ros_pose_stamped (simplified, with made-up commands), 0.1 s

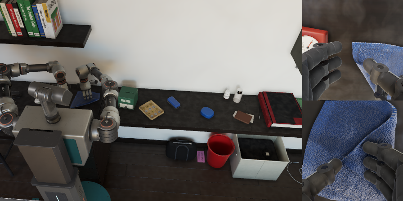R 643 36 30, -5 -2 -100, -90 -44 5, 29, tips 0 -24 145, 23 23 147, 0 23 147, -23 23 147. L 527 148 113, 0 0 -100, 100 -3 0, 29, tips 0 24 145, 23 -23 146, 0 -23 146, -23 -23 146. Base. Camera -795 -532 1476, 70 4 -71, 7 -100 2
right_pose: {position: {x: 0.6435, y: 0.0358, z: 0.0298}, orientation: {x: 0.847, y: -0.531, z: -0.013, w: 0.023}}
right_gripper: {position: 0.0294}
right_thumb: {thumb_x: 0.0000, thumb_y: -0.0244, thumb_z: 0.1450}
right_index: {index_x: 0.0230, index_y: 0.0228, index_z: 0.1467}
right_middle: {middle_x: 0.0000, middle_y: 0.0228, middle_z: 0.1467}
right_ring: {ring_x: -0.0230, ring_y: 0.0228, ring_z: 0.1467}
left_pose: {position: {x: 0.5274, y: 0.1480, z: 0.1134}, orientation: {x: 0.719, y: 0.695, z: -0.002, w: 0.000}}
left_gripper: {position: 0.0294}
left_thumb: {thumb_x: 0.0000, thumb_y: 0.0240, thumb_z: 0.1446}
left_index: {index_x: 0.0230, index_y: -0.0231, index_z: 0.1465}
left_middle: {middle_x: 0.0000, middle_y: -0.0231, middle_z: 0.1465}
left_ring: {ring_x: -0.0230, ring_y: -0.0231, ring_z: 0.1465}
base: {forward: 0.0000, left: 0.0000, turn_left: 0.000}

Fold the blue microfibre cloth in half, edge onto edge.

right_pose: {position: {x: 0.6447, y: 0.0377, z: 0.0298}, orientation: {x: 0.847, y: -0.531, z: -0.013, w: 0.023}}
right_gripper: {position: 0.0290}
right_thumb: {thumb_x: 0.0000, thumb_y: -0.0244, thumb_z: 0.1453}
right_index: {index_x: 0.0230, index_y: 0.0226, index_z: 0.1469}
right_middle: {middle_x: 0.0000, middle_y: 0.0226, middle_z: 0.1469}
right_ring: {ring_x: -0.0230, ring_y: 0.0226, ring_z: 0.1469}
left_pose: {position: {x: 0.5274, y: 0.1481, z: 0.1133}, orientation: {x: 0.719, y: 0.695, z: -0.002, w: 0.000}}
left_gripper: {position: 0.0297}
left_thumb: {thumb_x: 0.0000, thumb_y: 0.0243, thumb_z: 0.1447}
left_index: {index_x: 0.0230, index_y: -0.0235, index_z: 0.1466}
left_middle: {middle_x: 0.0000, middle_y: -0.0235, middle_z: 0.1466}
left_ring: {ring_x: -0.0230, ring_y: -0.0235, ring_z: 0.1466}
base: {forward: 0.0000, left: -0.0003, turn_left: 0.000}
